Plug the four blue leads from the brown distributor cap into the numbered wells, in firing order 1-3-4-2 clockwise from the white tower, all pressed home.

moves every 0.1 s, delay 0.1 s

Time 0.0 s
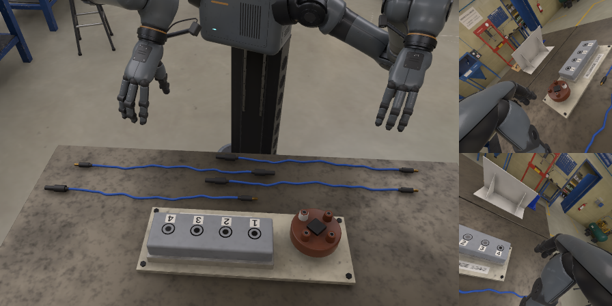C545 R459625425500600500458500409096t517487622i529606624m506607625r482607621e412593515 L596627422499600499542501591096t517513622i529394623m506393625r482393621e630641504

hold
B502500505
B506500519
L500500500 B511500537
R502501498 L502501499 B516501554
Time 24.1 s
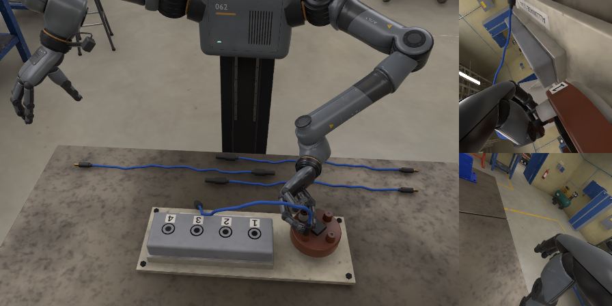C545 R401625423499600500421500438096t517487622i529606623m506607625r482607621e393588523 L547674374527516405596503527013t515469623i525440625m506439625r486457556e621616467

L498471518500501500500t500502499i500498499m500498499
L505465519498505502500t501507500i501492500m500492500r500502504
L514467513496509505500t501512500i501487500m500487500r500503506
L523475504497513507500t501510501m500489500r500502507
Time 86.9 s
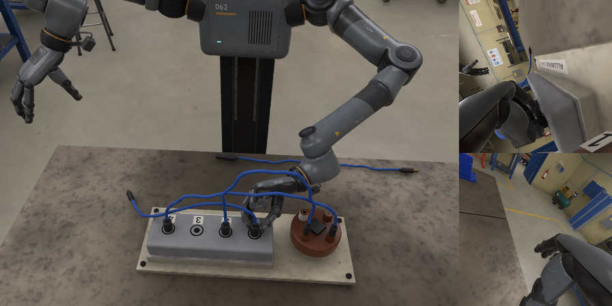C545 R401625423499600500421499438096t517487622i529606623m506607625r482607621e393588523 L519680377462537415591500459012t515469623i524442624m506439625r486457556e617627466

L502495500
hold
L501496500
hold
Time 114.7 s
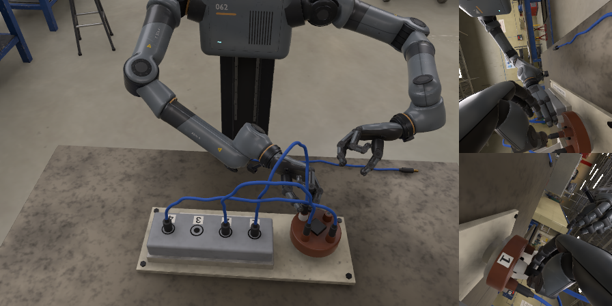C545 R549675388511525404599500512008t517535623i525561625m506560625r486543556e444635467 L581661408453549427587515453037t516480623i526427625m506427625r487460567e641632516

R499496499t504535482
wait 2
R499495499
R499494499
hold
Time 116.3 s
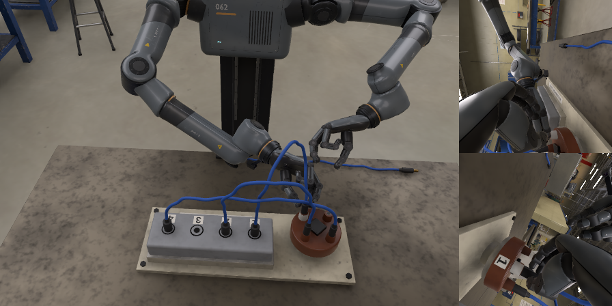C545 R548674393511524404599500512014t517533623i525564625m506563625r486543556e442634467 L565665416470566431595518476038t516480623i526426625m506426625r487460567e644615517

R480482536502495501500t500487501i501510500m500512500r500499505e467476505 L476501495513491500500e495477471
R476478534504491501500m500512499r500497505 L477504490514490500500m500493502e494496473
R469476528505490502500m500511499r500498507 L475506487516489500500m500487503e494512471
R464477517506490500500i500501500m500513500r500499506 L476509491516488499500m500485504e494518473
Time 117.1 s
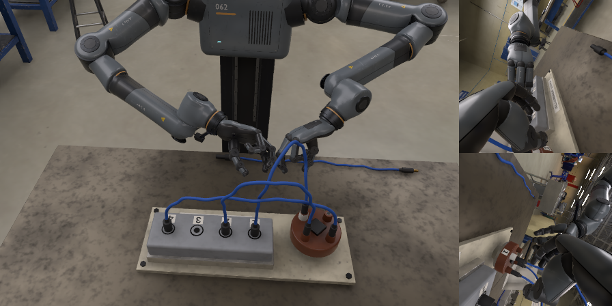C545 R516663408529534410595500531041t517520624i526574625m506581624r487540567e409629487 L545669414487589456596522516042t516480623i526425625m506419626r487460567e640614497

R447495506499500496500m500493500 L478509511509485502500m500506499
R447496506498500496500m500492500 L477509512509484503500m500507499
R447496506497500496500m500494500 L477510513509484504500m500505499
R446496505496501495500 L476511513509485506500
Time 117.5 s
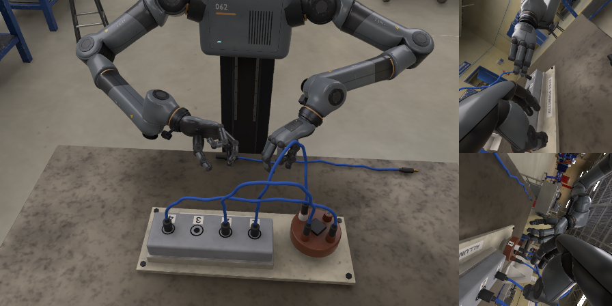C545 R494660410532531410595496532038t517520624i526574625m506576625r487540567e401641509 L536673419493594467589521541039t516480623i526425625m506424625r487460567e636631494

R446497505496501495500 L476512515508486507500
R447497505495501496500 L476512516508486507500
R447497505494501497500 L475512517507485507500
R447496505494502497500 L477512519507485508500
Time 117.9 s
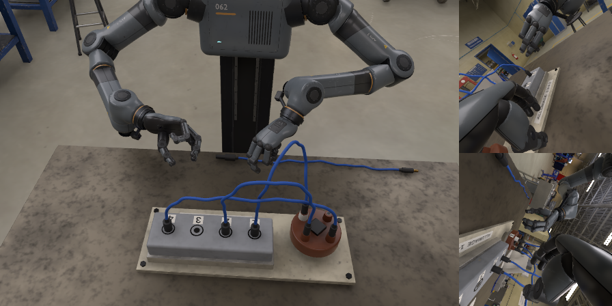C545 R471658413533523408594492532038t517520624i526574625m506574625r487540567e399647526 L525678426489597477575523562038t516480623i526425625m506426625r487460567e628648495

R447494505495502497500 L480510522507486508500
R448492504496502498500 L483506524507486507500e481525515
R447491502 L485504525508485506500e482523515
R450491500 L488502525508485506500
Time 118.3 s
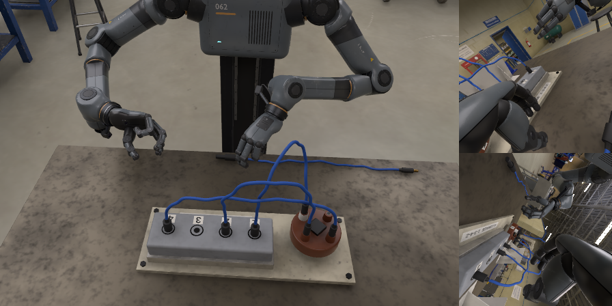C545 R449654415532516407595491531038t517520624i526574625m506574625r487540567e398647536 L517682436482597485557523579038t516480623i526425625m506426625r487460567e619662501

R454491499501499500500 L490500525508485506500
R461492498 L492498525508485507500
R469493498 L494498524508486507500
R481497499 L495497522508486507500
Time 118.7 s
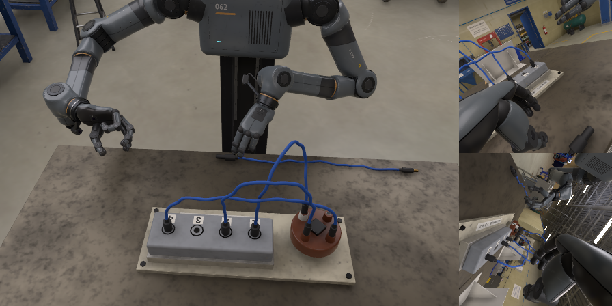C545 R431650415533516407594490532038t517520624i526574625m506574625r487540567e396642537 L512682447475596492535517592038t516480623i526425625m506426625r487460567e611671509

L494498522508486507500
L492505521507487506500
L490515519506488506500
L492523514504492504500e496503519
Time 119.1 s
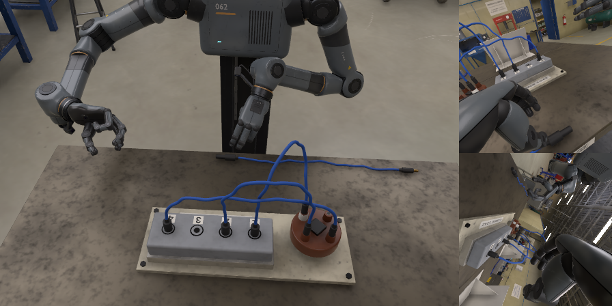C545 R428650414533516407594491532038t517520624i526574625m506574625r487540567e395641537 L509683457466594496514509599038t516480623i526425625m506426625r487460567e604676519

L496526506
L499519501
L500508500
hold
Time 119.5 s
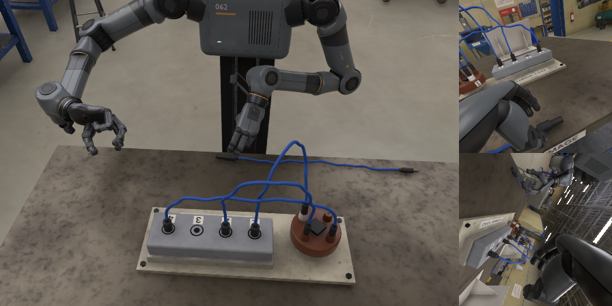C545 R428650414533516407594490532038t517520624i526574625m506574625r487540567e395641537 L507692459464593497509507599038t516480623i526425625m506426625r487460567e604676525

L500500500
hold
L499504497
L497510495500501501500
L496513495
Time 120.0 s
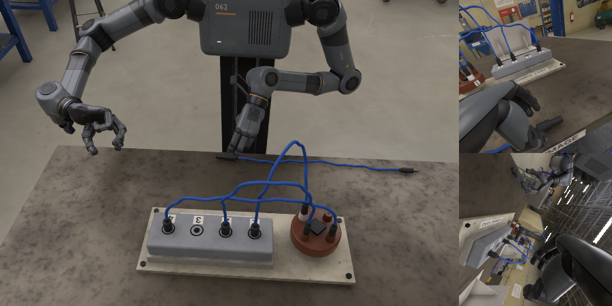C545 R428650414533516407594491532038t517520624i526574625m506574625r487540567e395641537 L507693459464593497509507599038t516480623i526425625m506426625r487460567e604676525

L498514497500501500500
L499512499
L500510500
L500508500
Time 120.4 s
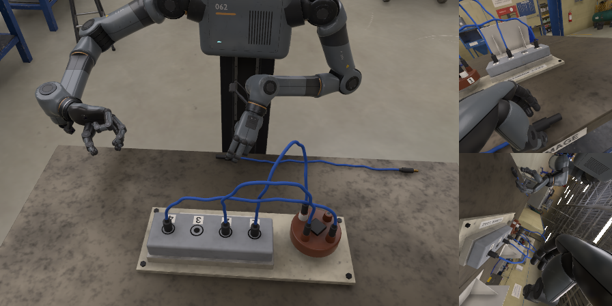C545 R428650414533516407594490531038t517520624i526574625m506574625r487540567e395641537 L506699457464593498511507599038t516480623i526425625m506426625r487460567e604676525

L500507500
L500505500
hold
hold
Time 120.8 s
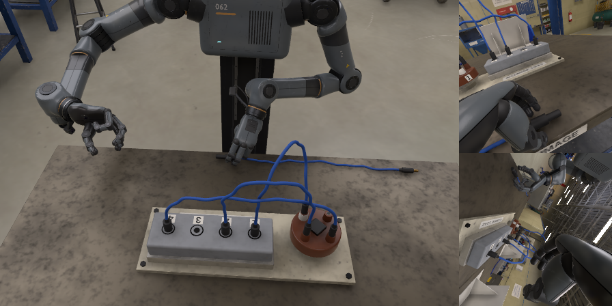C545 R428650414533516407594491531038t517520624i526574625m506574625r487540567e395641537 L506702457464593498511507599038t516480623i526425625m506426625r487460567e604676526

Li500501500m500501500
Lt501496500i500504500m500505500
hold
Li500504500m500505500
Lt500497500i500504500m500505500
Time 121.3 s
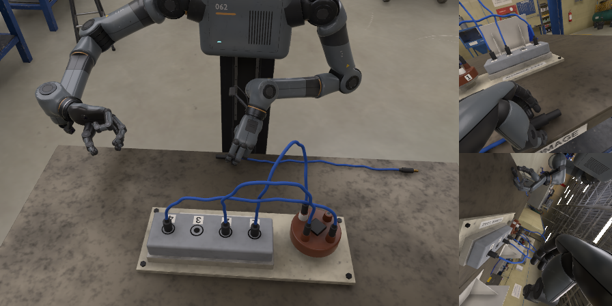C545 R428650414533516407594490531038t517520624i526574625m506574625r487540567e395641537 L506702457464593498511507599031t517477623i526429624m506430625r487460567e604676526

Lt500497500i500504500m500505500
Li500504500m500505500
Lt500497500i500504500m500506499
Lt500497500i500504500m500500499
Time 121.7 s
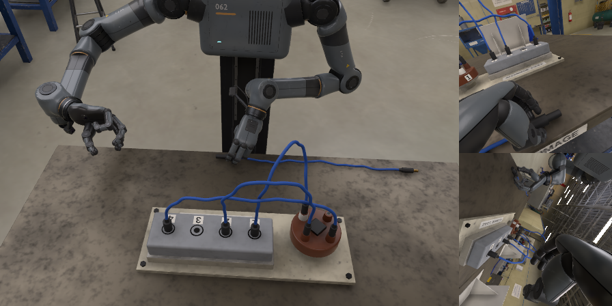C545 R428650414533516407594490531038t517520624i526574625m506574625r487540567e395641537 L506702457464593498511507599024t517475623i525433625m506435625r487460567e604676526

Lt500497500i500504500m500499500
Lt500497500i500505500
Lt500496500i500505500
Li500505500
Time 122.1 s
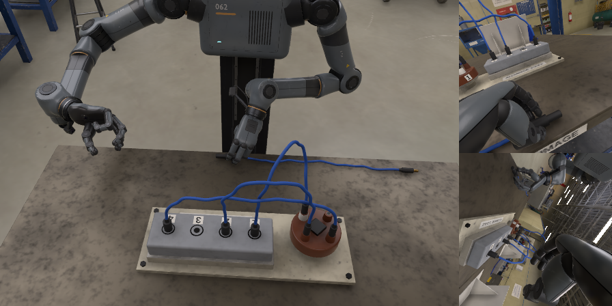C545 R428650414533516407594491531038t517520624i526574625m506574625r487540567e395641537 L506702457464593498511507599018t517471623i525438625m506435625r487460567e604676526

Lt500499500i500501500m500501500
Lt501485495i499508497m500508497r500500498
Lt503471489i499515494m500515494r500500497
Lt505464482i498519491m500518491
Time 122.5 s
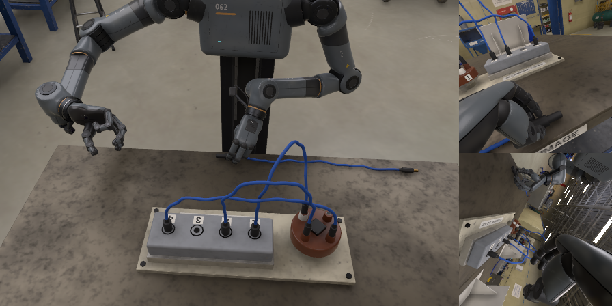C545 R428650414533516407594490531038t517520624i526574625m506574625r487540567e395641537 L506702457464593498511507599014t517469623i525440625m506437624r487460566e604676526

Lt505466484m500516492r500500497
Lt505465483i498520491m500517491r500500497
hold
Lr500500497
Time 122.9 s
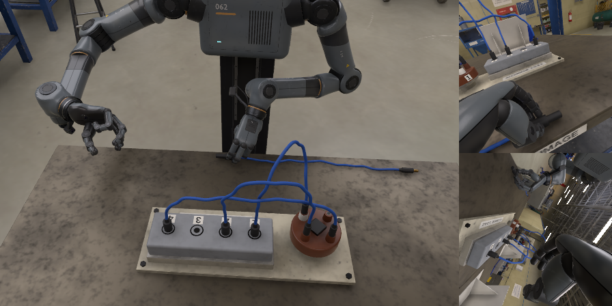C545 R428650414533516407594491531038t517520624i526574625m506574625r487540567e395641537 L506702457463593498511507599011t517467622i525441624m506438624r487460562e604676526

hold
L500493500
L500484500r500499497e500500494
L500473499499502499500e498501487
L499466498499504496500e493503481
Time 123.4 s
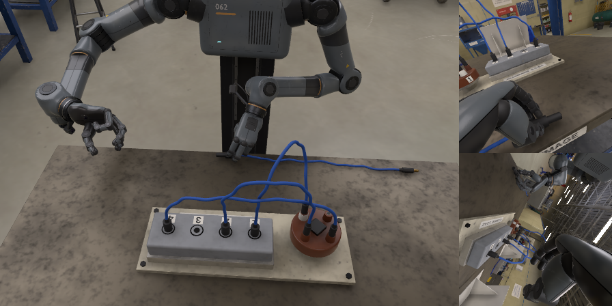C545 R428650414533516407594491531038t517520624i526574625m506574625r487540567e395641537 L506698457463593498511507599010t516467622i524443624m506438624r487459559e604676525

L497465494497506492500e487504471
L495469490494509488500i499517492m500518491r500499499e485502461
L493475485492510487500
L492481481491510487500
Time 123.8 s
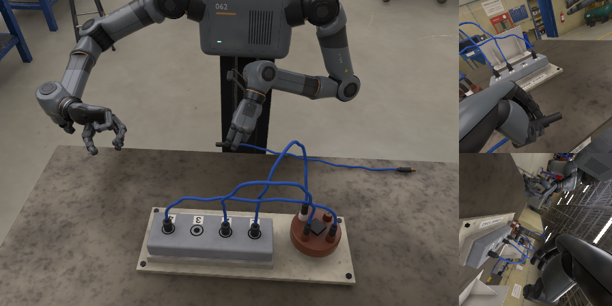C545 R428650414533516407594491531038t517520624i526574625m506574625r487540567e395641537 L505685455474596495520510597010t516467622i524443624m506438624r487458557e600677513

L491487478490510488500
L490490475488510489500
L490492473488510489500
L490494472488510489500
